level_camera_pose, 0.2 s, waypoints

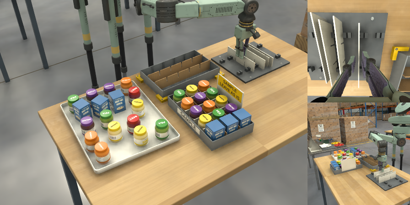R 385 938 1507, 0 100 0, -85 0 -53, 17. Base. Camera 1009, -3 63 78, 100 4 0
R596735627500600500415500447017 B500500500

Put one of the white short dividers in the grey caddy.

R596737627
